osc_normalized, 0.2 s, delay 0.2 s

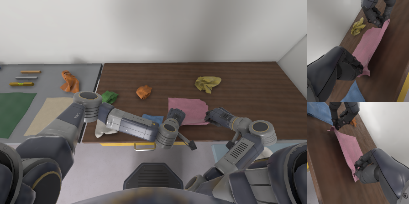R 370 -294 864, 24 1 -97, 74 65 19, 0, tips 15 49 120, 23 57 126, 3 55 125, -13 49 121, -27 51 110. L 369 -119 864, 24 0 -97, -81 55 -20, 0, tips 15 -43 124, 22 -51 126, 5 -43 123, -12 -47 122, -28 -49 109. Base. Head 0 57. Camera 102 -1 1471, 54 0 -84, 0 -100 0

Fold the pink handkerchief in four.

[-0.031, 0.002, -0.029, -0.003, 0.015, 0.001, 1.00, 0.000, 0.000, 0.000, 0.000, 0.000, 0.000, 0.000, 0.000, 0.000, 0.000, 0.000, 0.000, 0.000, 0.000, 0.000, -0.032, -0.001, -0.025, -0.002, 0.010, 0.005, 1.00, 0.000, 0.000, 0.000, 0.000, 0.000, 0.000, 0.000, 0.000, 0.000, 0.000, 0.000, 0.000, 0.000, 0.000, 0.000, 0.000, 0.000, 0.000, 0.000, 0.000]
